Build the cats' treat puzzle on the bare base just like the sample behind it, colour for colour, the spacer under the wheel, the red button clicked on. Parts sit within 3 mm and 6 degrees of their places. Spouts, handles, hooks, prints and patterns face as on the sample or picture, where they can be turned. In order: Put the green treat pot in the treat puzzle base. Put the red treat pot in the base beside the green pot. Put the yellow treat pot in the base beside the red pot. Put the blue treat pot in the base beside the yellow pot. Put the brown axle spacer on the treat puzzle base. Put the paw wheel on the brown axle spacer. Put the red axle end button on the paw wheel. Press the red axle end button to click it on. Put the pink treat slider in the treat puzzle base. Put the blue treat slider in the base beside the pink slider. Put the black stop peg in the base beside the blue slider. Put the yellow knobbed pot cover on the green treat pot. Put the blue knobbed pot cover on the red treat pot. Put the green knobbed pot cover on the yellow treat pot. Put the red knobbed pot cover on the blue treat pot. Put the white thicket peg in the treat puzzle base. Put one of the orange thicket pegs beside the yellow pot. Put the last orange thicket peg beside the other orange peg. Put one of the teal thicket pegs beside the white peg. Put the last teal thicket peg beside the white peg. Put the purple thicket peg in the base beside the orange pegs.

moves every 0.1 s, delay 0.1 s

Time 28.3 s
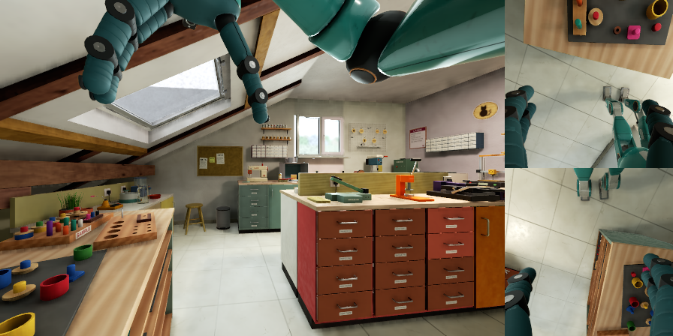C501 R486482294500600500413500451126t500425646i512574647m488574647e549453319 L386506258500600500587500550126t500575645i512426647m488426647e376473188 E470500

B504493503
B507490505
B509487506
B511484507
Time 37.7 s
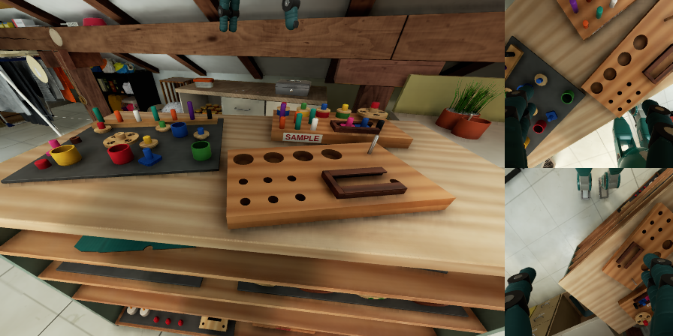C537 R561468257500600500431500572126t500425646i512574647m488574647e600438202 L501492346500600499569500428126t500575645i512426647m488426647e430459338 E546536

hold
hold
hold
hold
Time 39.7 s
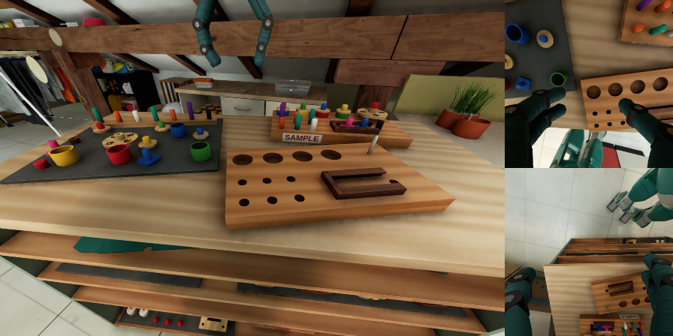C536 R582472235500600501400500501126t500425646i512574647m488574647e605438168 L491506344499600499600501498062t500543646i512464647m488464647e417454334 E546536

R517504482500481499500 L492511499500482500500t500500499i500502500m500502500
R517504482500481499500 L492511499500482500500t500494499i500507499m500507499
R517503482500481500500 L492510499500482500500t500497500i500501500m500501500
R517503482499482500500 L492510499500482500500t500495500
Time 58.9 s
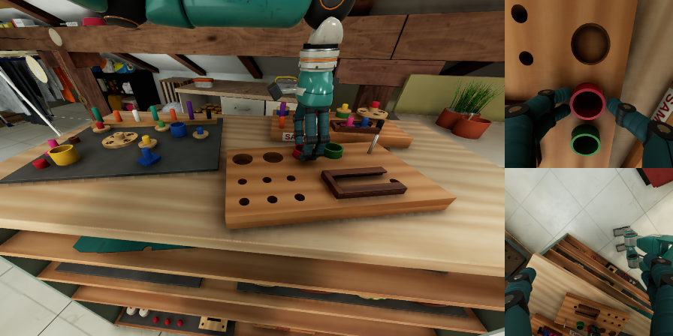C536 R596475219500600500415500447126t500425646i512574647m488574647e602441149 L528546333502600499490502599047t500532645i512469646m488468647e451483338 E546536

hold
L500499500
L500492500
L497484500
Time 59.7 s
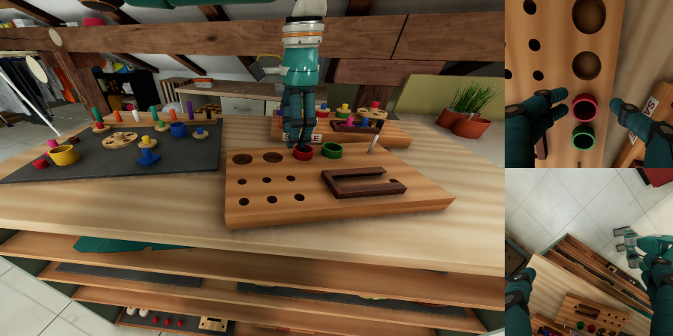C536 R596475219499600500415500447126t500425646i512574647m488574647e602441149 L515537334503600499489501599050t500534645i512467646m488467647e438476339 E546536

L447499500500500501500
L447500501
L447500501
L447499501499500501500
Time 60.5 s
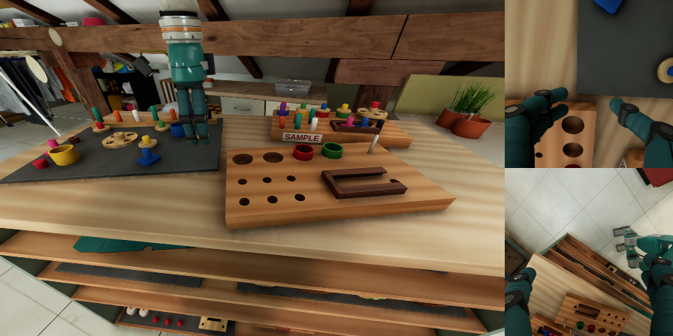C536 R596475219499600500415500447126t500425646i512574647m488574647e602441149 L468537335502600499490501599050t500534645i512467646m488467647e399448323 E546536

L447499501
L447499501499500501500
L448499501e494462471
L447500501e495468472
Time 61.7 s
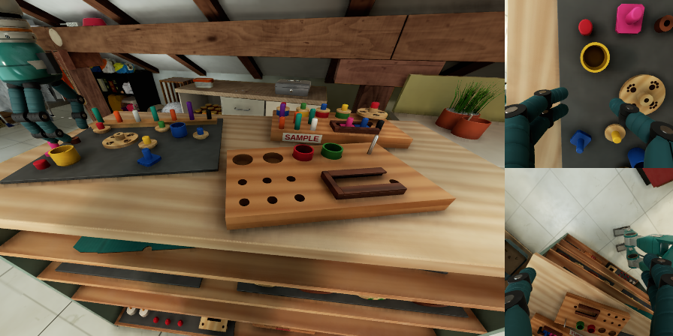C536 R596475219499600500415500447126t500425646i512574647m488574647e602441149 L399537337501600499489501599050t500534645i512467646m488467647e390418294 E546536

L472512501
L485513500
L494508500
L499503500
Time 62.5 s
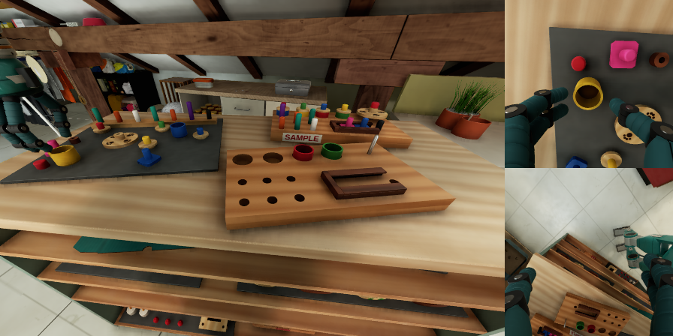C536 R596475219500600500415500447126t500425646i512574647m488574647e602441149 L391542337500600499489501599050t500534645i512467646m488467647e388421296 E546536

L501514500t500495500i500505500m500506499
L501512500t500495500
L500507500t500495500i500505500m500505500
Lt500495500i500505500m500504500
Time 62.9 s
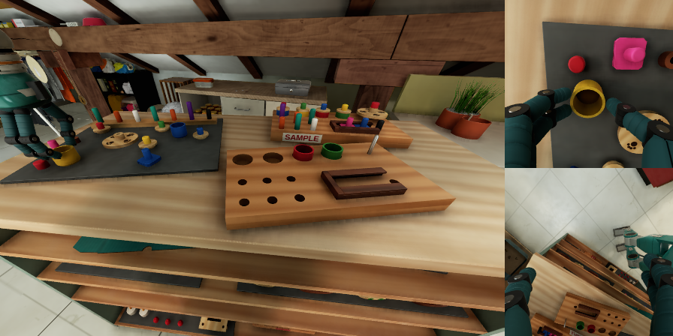C536 R596475219500600500415500447126t500425646i512574647m488574647e602441149 L391548337500600499489501599040t500529646i512472646m488472646e389424300 E546536

Lt500495500i500505500m500504500
L500499500t500498500i500501500m500501500
L501492500t500494498i500503499m500504499e497497492
L505484500t500490497i500507498m500507498
L520478499t500488496i500508498m500508498
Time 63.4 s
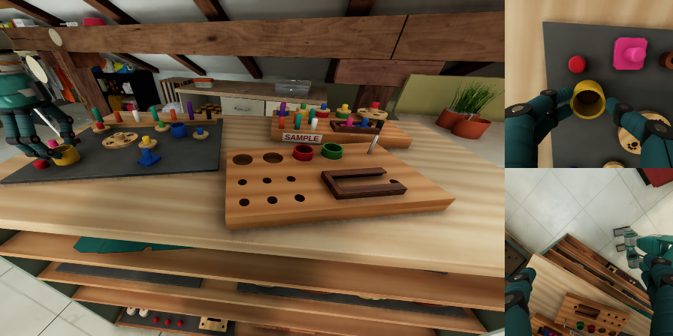C536 R596475219499600500415500447126t500425646i512574647m488574647e602441149 L391547337500600499490501599038t500528646i512473647m488473647e388423298 E546536

L535477498i500509498m500509498
L546483498
L552490498
L554496497
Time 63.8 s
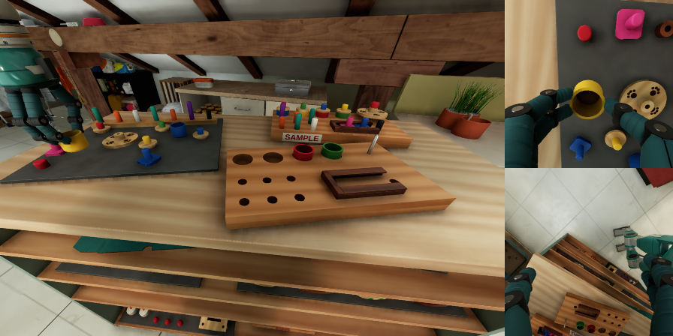C536 R596475219500600500415500447126t500425646i512574647m488574647e602441149 L408537336500600499489501599036t500526645i512474646m488474646e392417297 E546536

L553499497e504508515
L553499498
L554499498
L554500497
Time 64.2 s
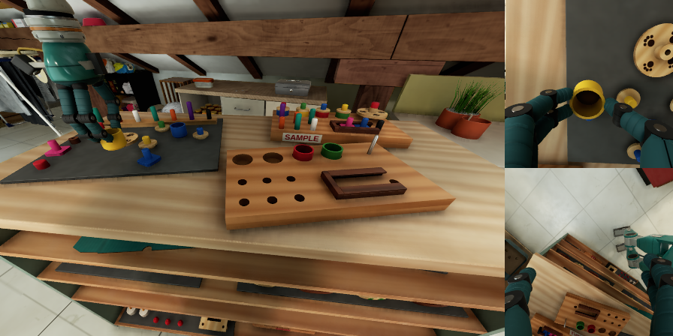C536 R596475219500600500415500447126t500425646i512574647m488574647e602441149 L431536335500600499489501599036t500526645i512474646m488474646e394422304 E546536

L553500498
L553500499
L553499499
L554499498
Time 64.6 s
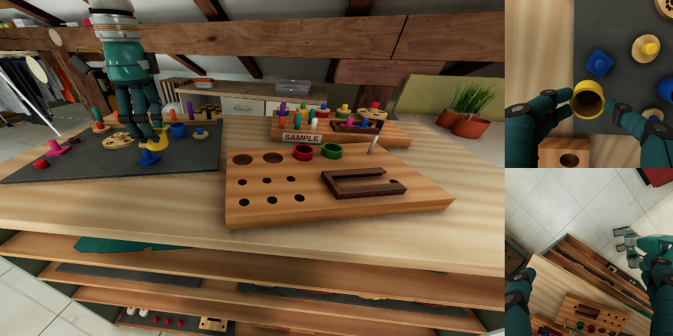C536 R596475219500600500415500447126t500425646i512574647m488574647e602441149 L455536334500600499489501599036t500526645i512474646m488474646e396439317 E546536

L554500498
L553500499e529550530
L553499499e539545528
L554499498e544541524
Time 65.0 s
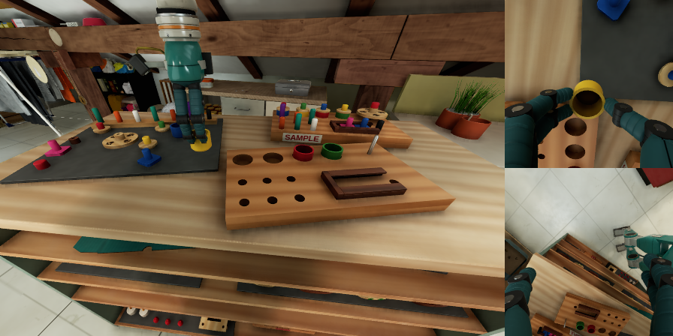C536 R596475219500600501415500447126t500425646i512574647m488574647e602441148 L479536333500600499489501599036t500526645i512474646m488474646e408462331 E546536

L553502497500500500500
L549497499
L540503498
L532505499
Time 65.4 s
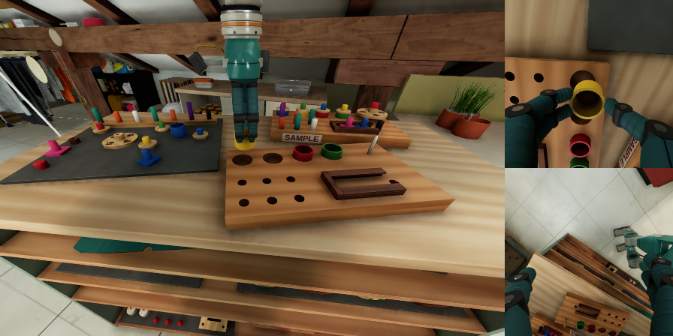C536 R596475219500600500415500447126t500425646i512574647m488574647e602441149 L501536332499600498489502599036t500526645i512474646m488474646e427474337 E546536

L526507499
L518511499
L511512500
L504508500
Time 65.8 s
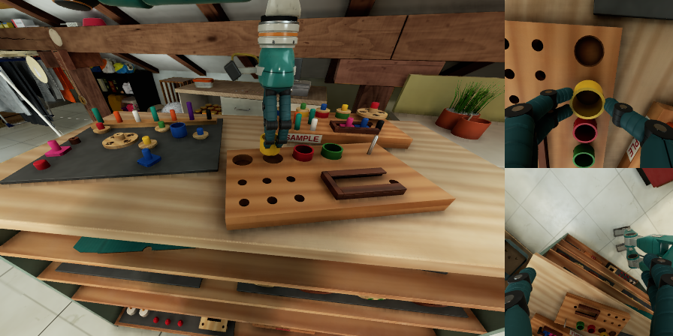C536 R596475219500600500415500447126t500425646i512574647m488574647e602441149 L511539332499600499489501599036t500526645i512474646m488474646e436479338 E546536

hold
hold
hold
L500503500499500499500
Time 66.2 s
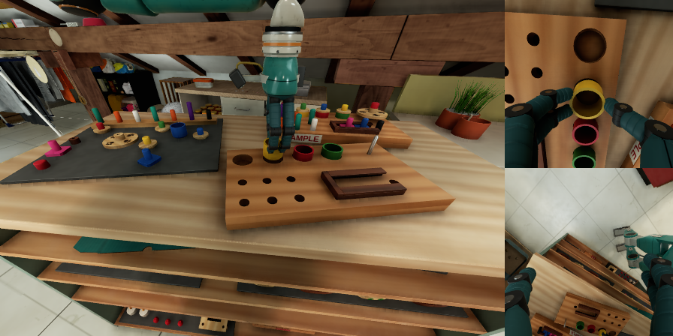C536 R596475219500600500415500447126t500425646i512574647m488574647e602441149 L511541332499600499489501599036t500526645i512474646m488474646e436480338 E546536

L500506500
L500508500499500499500
L500509500
L500510500
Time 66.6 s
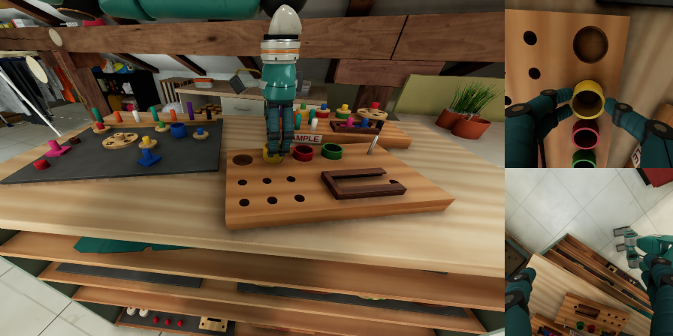C536 R596475219500600500415500447126t500425646i512574647m488574647e602441149 L511544332501600497489503599036t500526645i512474646m488474646e435481338 E546536

L500509500
L500505500
hold
hold
Lt500495499i500505499m500505499
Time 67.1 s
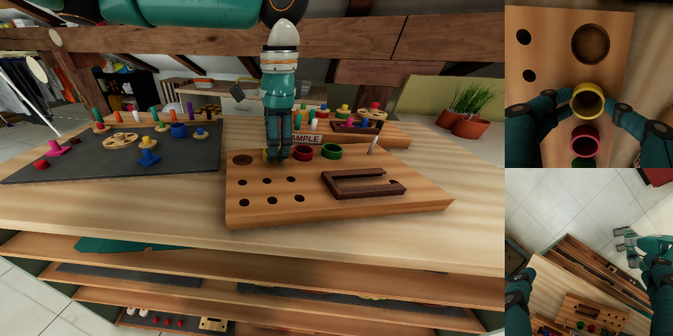C536 R596475219500600500415500447126t500425646i512574647m488574647e602441149 L511546332501600497489503599037t500527645i512473647m488473647e435482337 E546536

L500500500t500499500i500500501m500500501
Lt500501500i500498500m500498500
Lt500503500i500497500m500497500
Lt500504500i500496500m500496500
Lt500506500i500495500m500495500
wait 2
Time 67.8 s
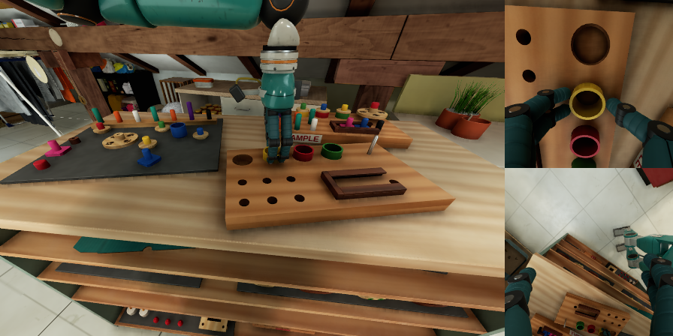C536 R596475219500600500415500447126t500425646i512574647m488574647e602441149 L511546332501600497489503599047t500532645i512469647m488469647e435482337 E546536

hold
L500499500
L500492500
L498485501
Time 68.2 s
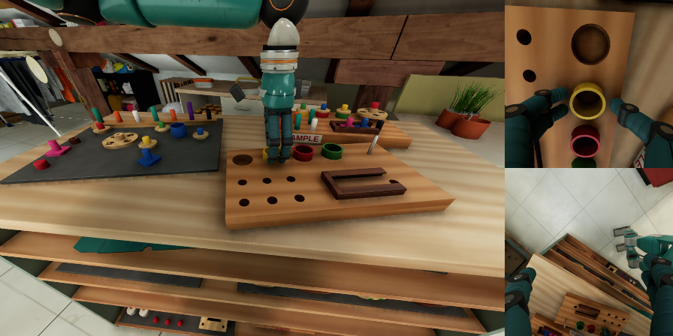C536 R596475219500600500415500447126t500425646i512574647m488574647e602441149 L511545331501600497489503599050t500534645i512467647m488467647e435482337 E546536

L486481509
L471481517500500501500
L461487523
L457495526
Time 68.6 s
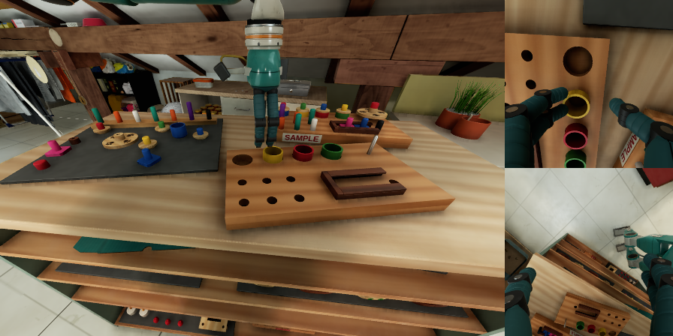C536 R596475219499600500415500447126t500425646i512574647m488574647e602441149 L501538338500600497489503599050t500534645i512467647m488467647e425474337 E546536

L455499527
L455499528501500500500
L455499528
L455500527
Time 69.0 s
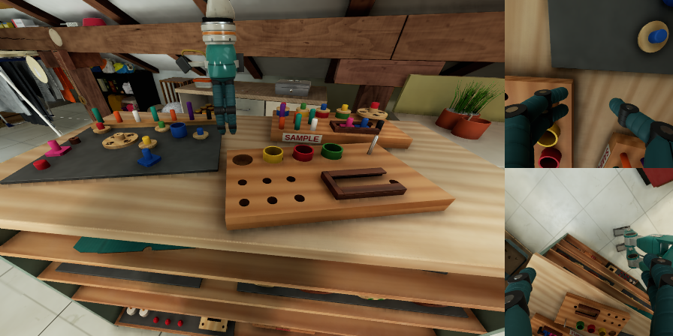C536 R596475219499600500415500447126t500425646i512574647m488574647e602441149 L481537350501600498489502599050t500534645i512467647m488467647e409464331 E546536

L455500527500500501500
L456499527
L456499528
L456501528501500500500
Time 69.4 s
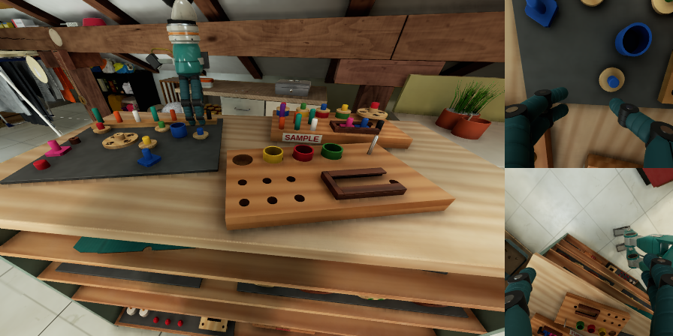C536 R596475219499600500415500447126t500425646i512574647m488574647e602441149 L461537363501600498489502599050t500534645i512467647m488467647e400454325 E546536

L459504525
L464508522501500501500
L476512515
L487513508
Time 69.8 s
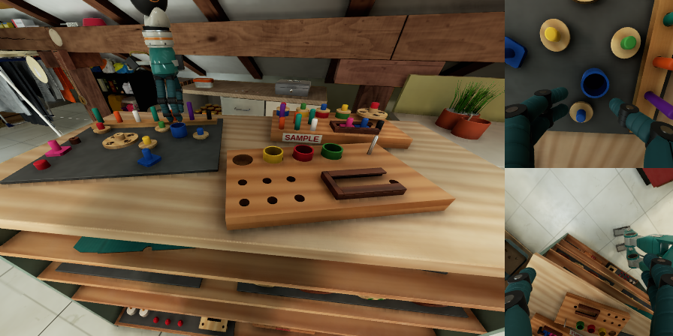C536 R596475219500600500415500447126t500425646i512574647m488574647e602441149 L446540372501600499489501599050t500534645i512467647m488467647e398451323 E546536

L495508503
hold
hold
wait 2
L500507500
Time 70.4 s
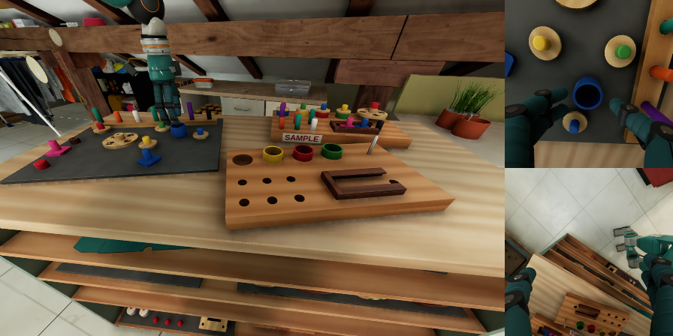C536 R596475219500600500415500447126t500425646i512574647m488574647e602441149 L445542373500600499489501599050t500534645i512467647m488467647e398452323 E546536

L500513499t500496500i500505500m500504500
L500515499t500495500m500505500
L500512500500500499500i500505500m500505500
L500507500t500495500i500506500m500505500
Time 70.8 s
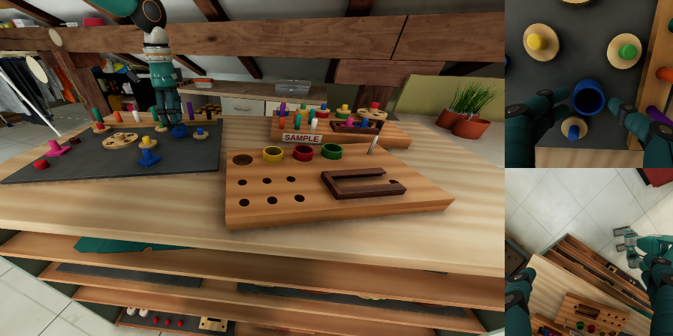C536 R596475219500600500415500447126t500425646i512574647m488574647e602441149 L445547373500600499489501599043t500530645i512470647m488470647e398455324 E546536

Lt500495500i500505500m500505500
Lt500495500i500506500m500505500
L501498500t500498499i500502499m500502499
L502492499t500494498i500505498m500505498
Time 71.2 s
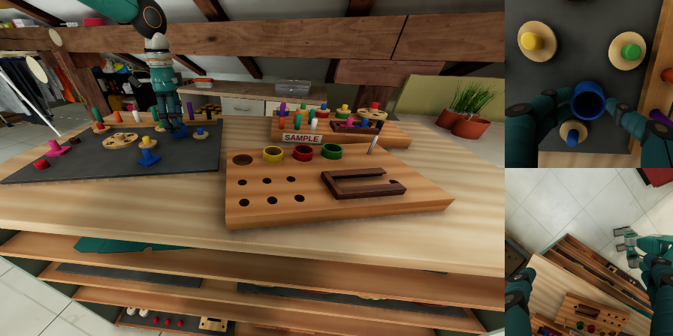C536 R596475219500600500415500447126t500425646i512574647m488574647e602441149 L445548373501600499489501599038t500528646i512474647m488473647e398455324 E546536

L505484496t500489497i500507498m500508498
L516479486t500488497i500508498m500508498
L529479475i500508498m500508498
L538486467
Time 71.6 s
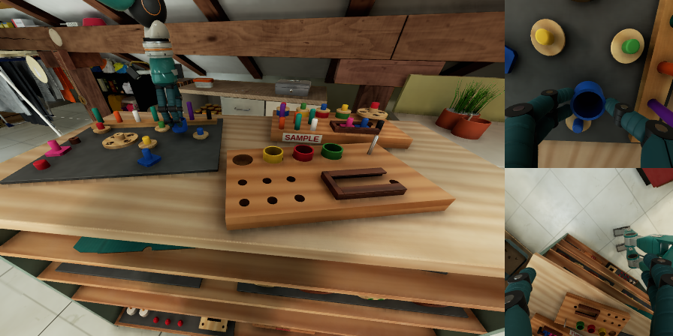C536 R596475219500600500415500447126t500425646i512574647m488574647e602441149 L450541368501600500489501599036t500527645i512474646m488474646e398451323 E546536

L541492465i500509498m500509498
L542496464e511512511
L541496465499500500500
L542497464
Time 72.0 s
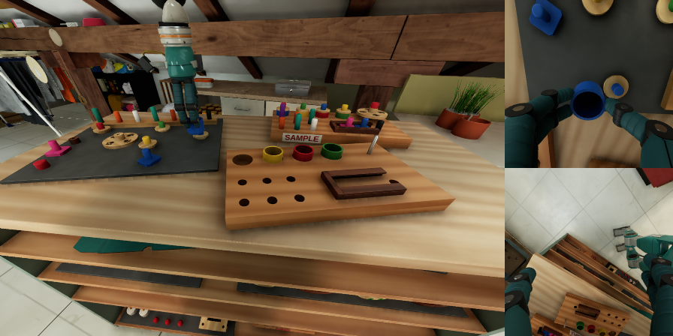C536 R596475219499600500415500447126t500425646i512574647m488574647e602441149 L468538353500600500489500599036t500527645i512475646m488474646e402456327 E546536

L542497465
L539498467
L536500470
L529503475
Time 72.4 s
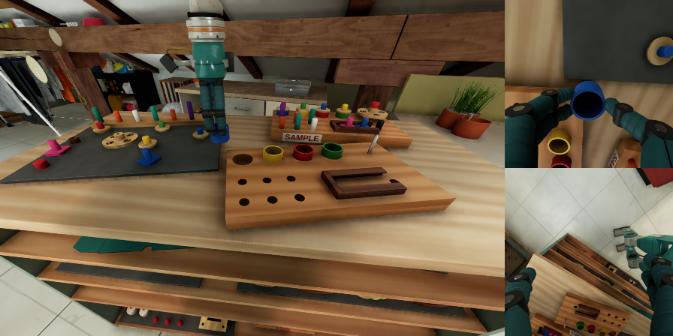C536 R596475219500600500415500447126t500425646i512574647m488574647e602441149 L485536338500600499489501599036t500527645i512475646m488474646e412467333 E546536

L522506481
L515510487
L509512493
L504508497
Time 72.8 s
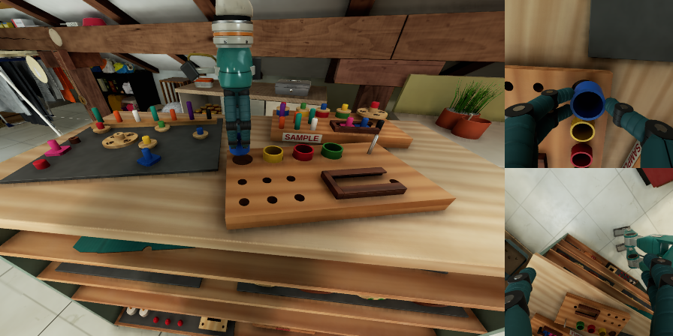C536 R596475219500600500415500447126t500425646i512574647m488574647e602441149 L494539330500600499490501599036t500527645i512475646m488474646e419474335 E546536

L501503499
hold
hold
L499503499
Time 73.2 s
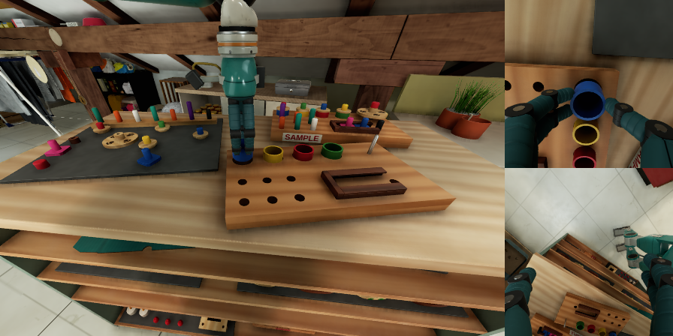C536 R596475219500600500415500447126t500425646i512574647m488574647e602441149 L495541330500600499489501599036t500527645i512475646m488474646e420474335 E546536

L499506499501500499500
L500508499
L500509500501500500500
L500510500
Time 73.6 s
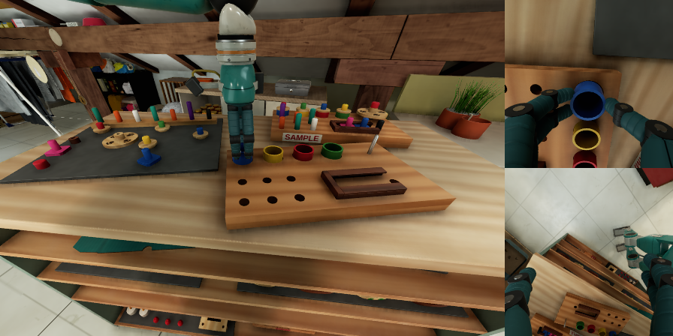C536 R596475219500600500415500447126t500425646i512574647m488574647e602441149 L495544330501600500489500599036t500527645i512475646m488474646e419476335 E546536

L500509500
L500505500
hold
hold
hold
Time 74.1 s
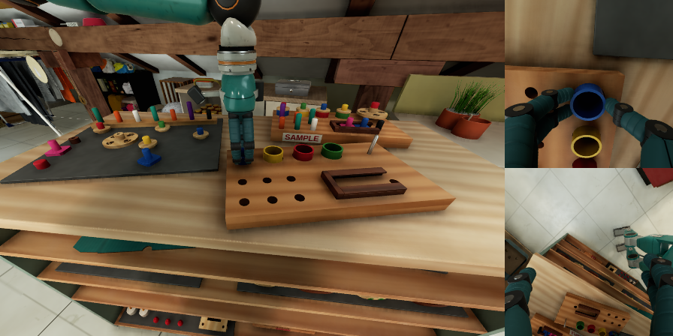C536 R596475219499600500415500447126t500425646i512574647m488574647e602441149 L494546330500600500489500599037t500528645i512474646m488474646e420477335 E546536

Lt500494498i500504499m500504499
L499500500t500501500i500501500m500501500
Lt500502500i500498500m500498500
Lt500502500i500497500m500497500
Lt500503500i500496500m500496500
Lt500505500i500494500m500494500
Lm500496500
Lm500497500
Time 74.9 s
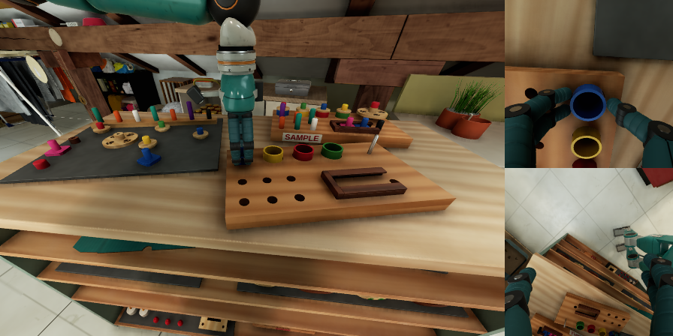C536 R596475219500600500415500447126t500425646i512574647m488574647e602441149 L494546330500600500489500599046t500532645i512469647m488469646e419477335 E546536

Li500498500
L501499500
L500492500
L497484501t500496500i500504500m500504500e497486500
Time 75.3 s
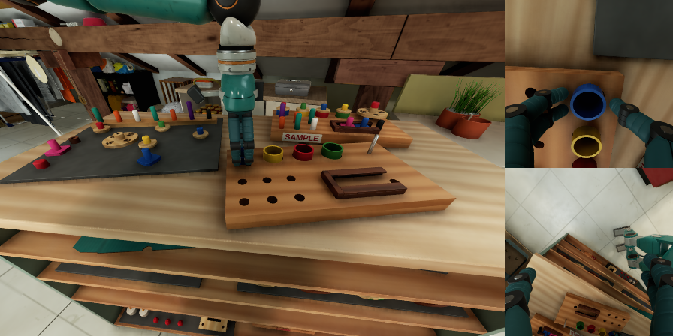C536 R596475219500600500415500447126t500425646i512574647m488574647e602441149 L494545330500600500489500599050t500534645i512467647m488467646e419476335 E546536

L483481505500501500500t500489500i500511500m500511500
L468483508500503500500t500497500i500503500m500502500
L460490509500509501500t500498500i500502500m500502500
L459496510500515501500t500496500i500505500m500505500
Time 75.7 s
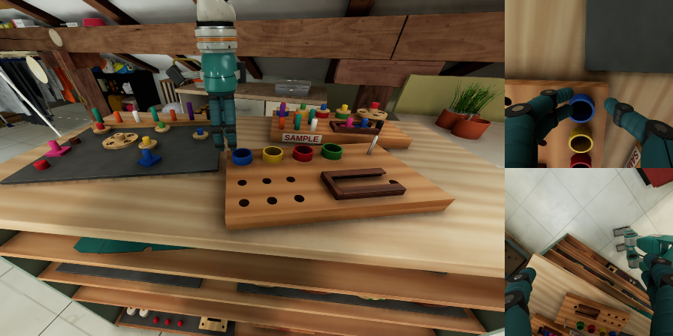C536 R596475219499600500415500447126t500425646i512574647m488574647e602441149 L483538333500600501496499600040t500529645i512472647m488472647e409464331 E546536

L455501511499516500500t500495499i500504499m500504499
L450501512499514500500t500497500i500503500m500503500
L448501513500514500500t500498500i500501500m500501500
L448502513500514500500t500495499i500504499m500504499
